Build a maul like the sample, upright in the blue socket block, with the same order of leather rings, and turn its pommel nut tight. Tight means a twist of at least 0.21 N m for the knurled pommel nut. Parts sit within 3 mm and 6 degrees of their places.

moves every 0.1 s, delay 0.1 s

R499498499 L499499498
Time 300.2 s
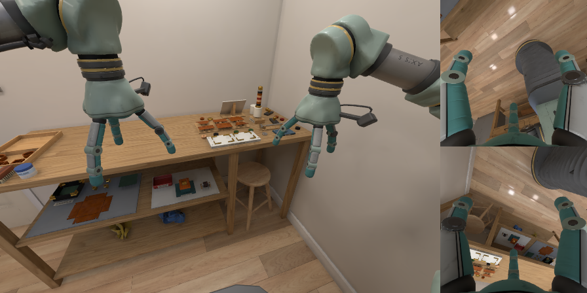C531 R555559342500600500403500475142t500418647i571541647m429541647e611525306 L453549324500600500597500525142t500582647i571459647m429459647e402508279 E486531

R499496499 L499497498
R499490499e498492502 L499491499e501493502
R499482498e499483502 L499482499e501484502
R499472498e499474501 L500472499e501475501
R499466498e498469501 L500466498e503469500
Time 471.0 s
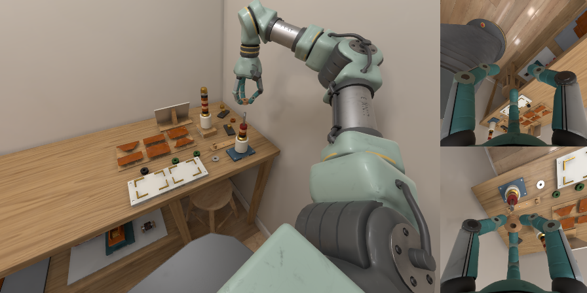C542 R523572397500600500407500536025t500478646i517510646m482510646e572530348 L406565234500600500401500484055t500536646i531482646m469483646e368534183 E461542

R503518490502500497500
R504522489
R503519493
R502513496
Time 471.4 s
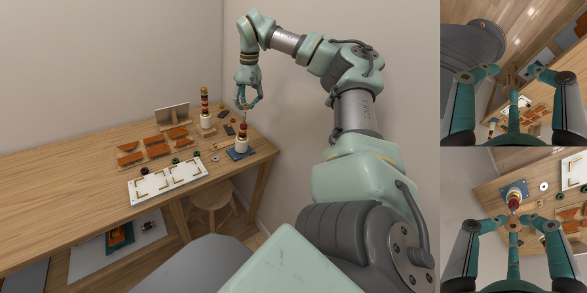C542 R524579395503600502407502536025t500478646i517510646m482510646e575533348 L406565234500600500401500484055t500536646i531482646m469483646e368534183 E461542

R500509498
R500506498
R500504499
R500502499
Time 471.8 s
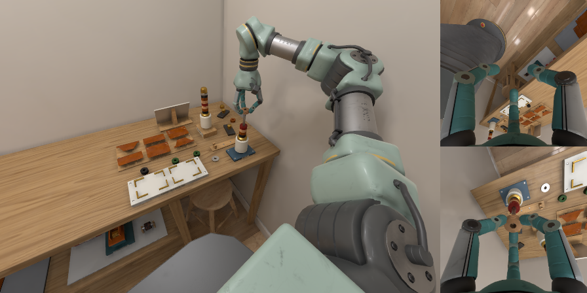C542 R524582394503600501407502536025t500478646i517510646m482510646e576535348 L406565235500600500401500484055t500536646i531482646m469483646e368534183 E461542

hold
hold
hold
R501506498
R501514498
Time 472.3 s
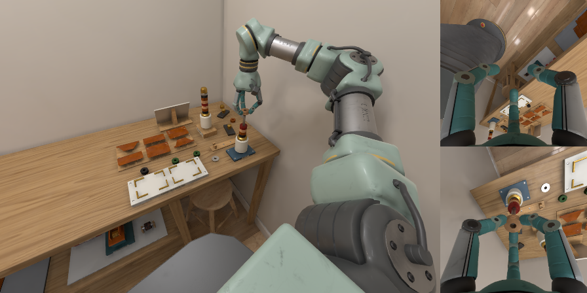C542 R524582395503600502407502536025t500478646i517510646m482510646e576535348 L406565235500600500401500484055t500536646i531482646m469483646e368534183 E461542

R501524498
R500529499
R500529499
R501525499501500500500
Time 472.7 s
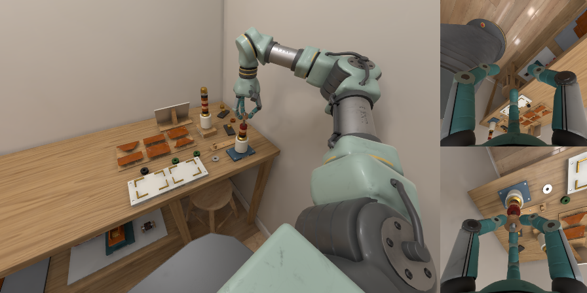C542 R524590394503600501407502536025t500478646i517510646m482510646e577540349 L406565235500600500401500484055t500536646i531482646m469483646e368534183 E461542

R501517499
R501510499
R500504499
hold
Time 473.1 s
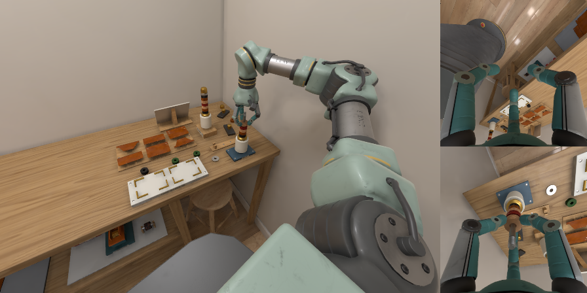C542 R524596395503600502407502536025t500478646i517510646m482510646e578542349 L406565234500600500401500484055t500536646i531482646m469483646e368534183 E461542

hold
Rt500510495i489493495m511493494
Rt500504499i496498499m504497499
Rt500499500i501500500m499500500
Rt500498500i502501500m498501500
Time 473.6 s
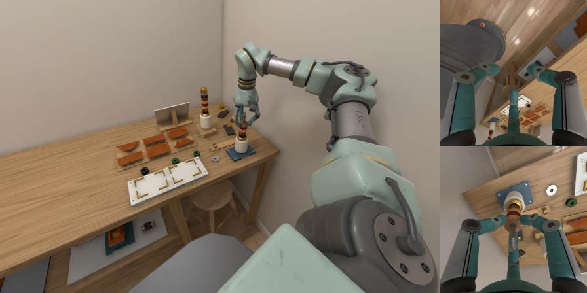C542 R524596395503600502407502536027t500477646i518510646m482510646e577542349 L406565235500600500401500484055t500536646i531482646m469483646e368534183 E461542

Rt500497500i503502500m497502500
Rt500496500i503502500m497502500
Rt500488500i511507500m489506500
R500499498t500490500m490506500
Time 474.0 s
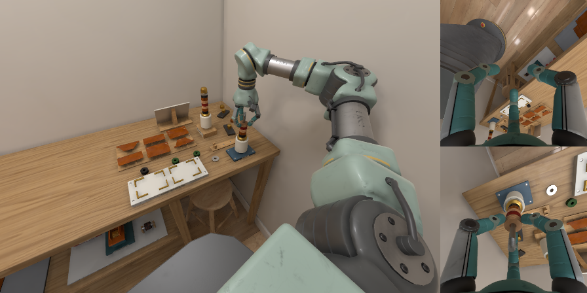C542 R524596395503600502407502536035t500473646i521512646m478512646e577542349 L406565235500600500401500484055t500536646i531482646m469483646e368534183 E461542

hold
hold
hold
hold
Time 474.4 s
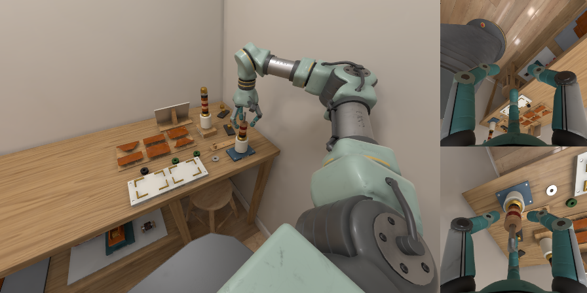C542 R524597394503600502407502536055t500464646i531518646m469518646e578542349 L406565235500600500401500484055t500536646i531482646m469483646e368534183 E461542

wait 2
R501496499
R501484499
R500469499
R499450500
R498439504
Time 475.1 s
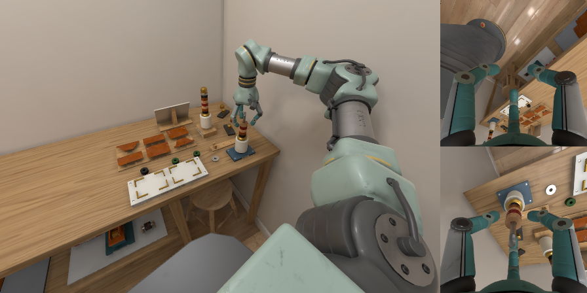C542 R524591395503600502407502536055t500464646i531518646m469518646e577539349 L406565234500600500401500484055t500536646i531482646m469483646e368534183 E461542

R494437518499500501500
R490443532
R486459543498500502500
R485474545
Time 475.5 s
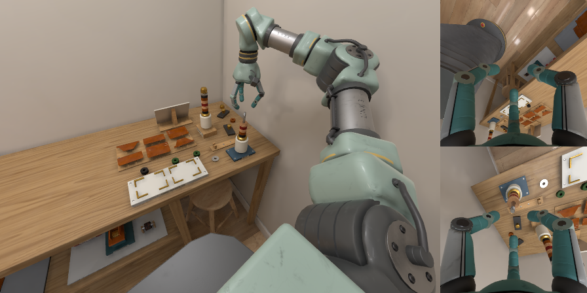C542 R522572401502600501407501536055t500464646i531518646m469518646e565528351 L406565235500600500401500484055t500536646i531482646m469483646e368534183 E461542

R488490537
R493499526500500501500
R498503513
R500502505
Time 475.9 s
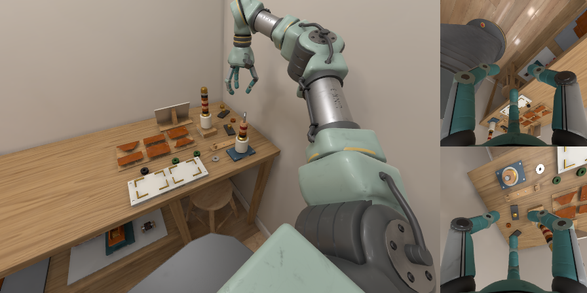C542 R518569413501600499407501536055t500464646i531518646m469518646e550526352 L406565234500600500401500484055t500536646i531482646m469483646e369534183 E461542

hold
hold
hold
hold
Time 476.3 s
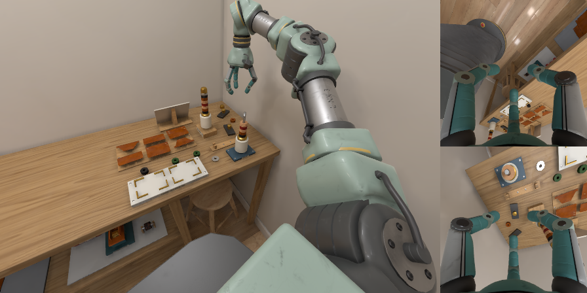C542 R518569414500600500407500536055t500464646i531518646m469518646e549526353 L406565234500600500401500484055t500536646i531482646m469483646e368534183 E461542

B503499500
B511494500
B522487499
B534480499
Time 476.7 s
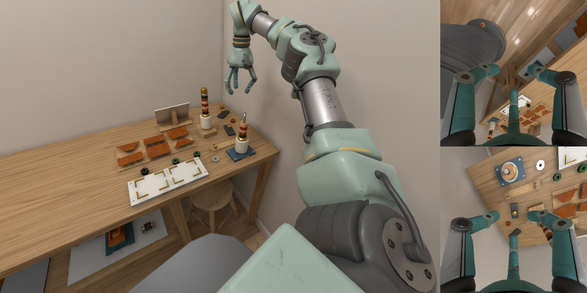C541 R518568415500600500407500536055t500464646i531518646m469518646e548527357 L406565235500600500401500484055t500536646i531482646m469483646e368534187 E461542

B543476499
B549473499
B551471499
B550472499
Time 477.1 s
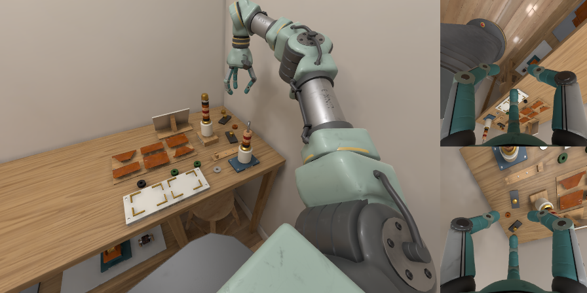C542 R518570415500600499407501536055t500464646i531518646m469518646e548527356 L406565235500600499401500484055t500536646i531482646m469483646e368534186 E461542

B545475499
B537480499
B526485499
B514492499
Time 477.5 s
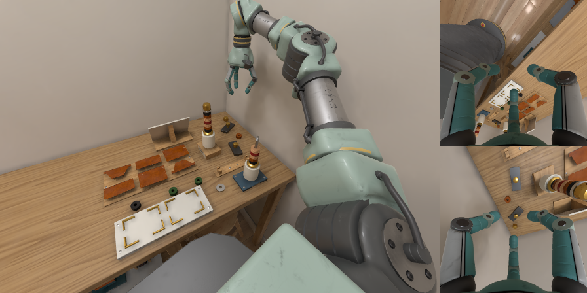C542 R519570414500600499407500536055t500464646i531518646m469518646e550526352 L406565234500600499401500484055t500536646i531482646m469483646e368534182 E461542

hold
hold
hold
hold
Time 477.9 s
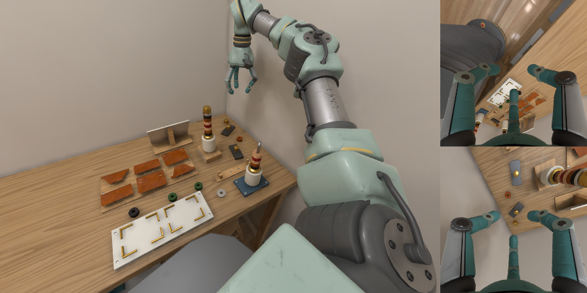C542 R518569414500600500407500536055t500464646i531518646m469518646e550526353 L406565234500600500401500484055t500536646i531482646m469483646e368534183 E461542

hold
hold
hold
hold
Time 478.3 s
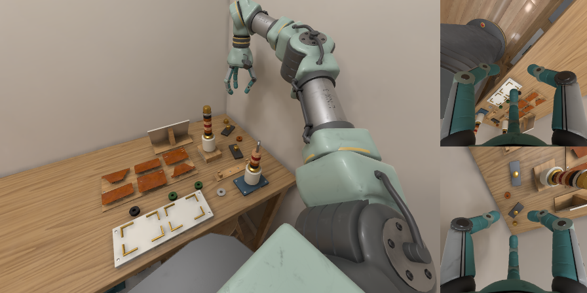C542 R518570414500600499407500536055t500464646i531518646m469518646e549526352 L406565235500600499401500484055t500536646i531482646m469483646e368534183 E461542

hold
hold
hold
hold
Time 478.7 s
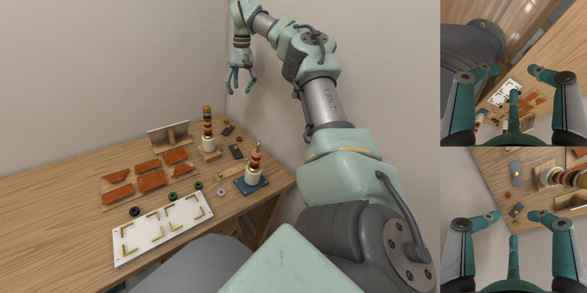C542 R518569414500600500407500536055t500464646i531518646m469518646e549526353 L406565234500600500401500484055t500536646i531482646m469483646e368534183 E461542

R503511501500501500500
R507523502500502500500
R510541503500504500500
R510552503500505500500
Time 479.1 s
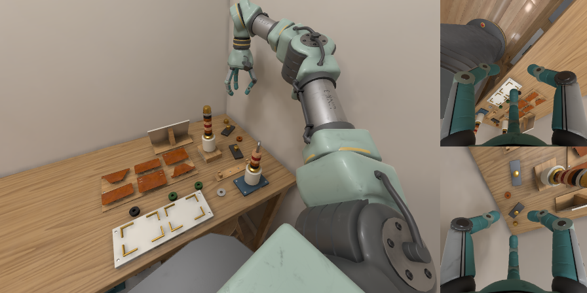C542 R519574415500600500407501537055t500464646i531518646m469518646e552530354 L406565234500600500401500484055t500536646i531482646m469483646e368534183 E461542

R510560504500506500500
R509563504500506500500
R508563503501506500500
R507563502501506501500
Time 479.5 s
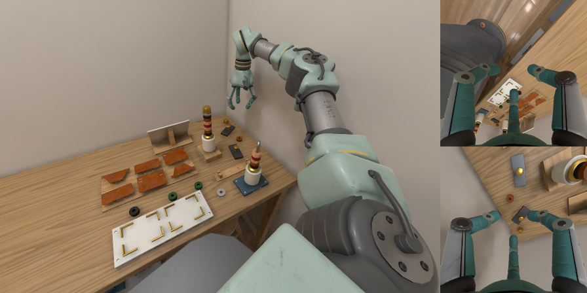C542 R522593417501600499410501543055t500464646i531518646m469518646e556541355 L406565234500600500401500484055t500536646i531482646m469483646e368534183 E461542

R507563502501506501500
R507562502500506501500
R506558501500505500500
R505550501500504500500
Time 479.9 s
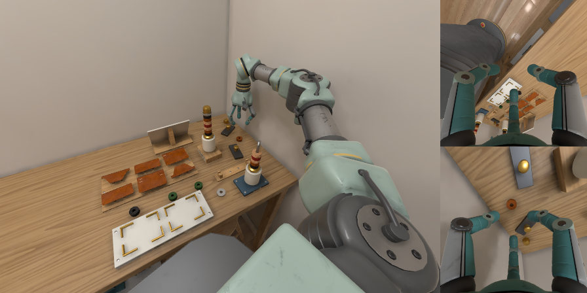C542 R524614418500600500413500549055t500464646i531518646m469518646e558553356 L406565234500600500401500484055t500536646i531482646m469483646e368534183 E461542

R502538500
R501526499
R500514498501501500500
hold
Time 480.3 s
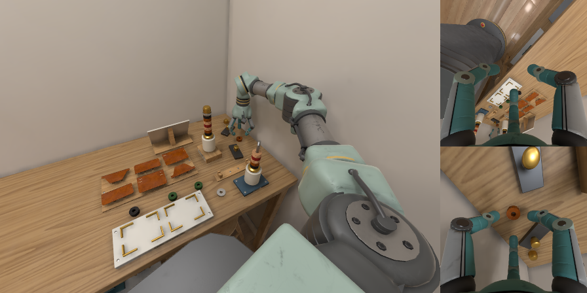C542 R525627418500600499414500551055t500464646i531518646m469518646e558559356 L406565234500600500401500484055t500536646i531482646m469483646e368534183 E461542

hold
hold
hold
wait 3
R501502499t500504500i496498500m504498500
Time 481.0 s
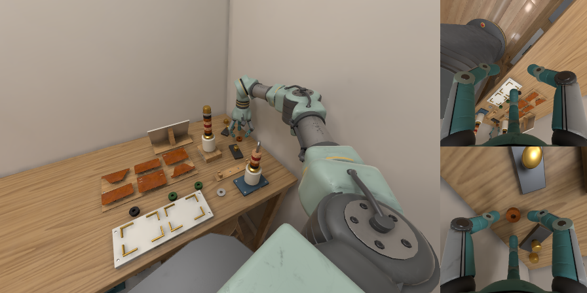C542 R525628418500600500414500552055t500464646i531518646m469518646e558559356 L406565234500600500401500484055t500536646i531482646m469483646e368534183 E461542

R501508499
R501515499m504498500
R500519499t500504500i496498500m504498500
R500517499i497498500m504498500
